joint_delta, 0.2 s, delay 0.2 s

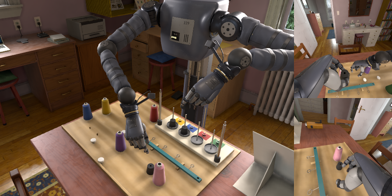R joints 67 10 -98 72 69 -31 38, 531 133 99, -24 29 -93, 79 62 -1, 27, tips 15 18 124, 15 76 125, 6 43 74, -10 40 66, -22 39 60. L joints -3 80 1 132 73 -47 59, 446 247 321, 4 -56 -83, -100 -6 0, 14, tips 15 -26 124, 15 -66 125, 6 -44 63, -10 -43 56, -22 -42 50. Torso joints 764. Base. Camera 1048 582 746, -65 -56 -52, -65 76 -1

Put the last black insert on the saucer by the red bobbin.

R482404501361478508516501t500500500i500500500m500500500r500500500l500500500 L294319827531546330372486t501487497i501512497m500500500r500500500l500500500 B500500500
